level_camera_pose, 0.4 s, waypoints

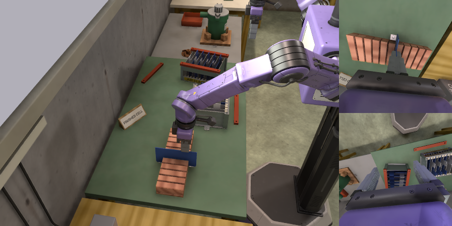R 368 652 1294, 0 100 0, -21 0 -98, 94. L 39 834 745, 0 100 0, -18 0 -98, 1. Base. Camera 944, -1 66 75, 100 2 0
R592663574500600500479500402094 L510708436500600500482500402001 B500500500

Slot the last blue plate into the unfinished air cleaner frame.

L510692436500600500482500402000
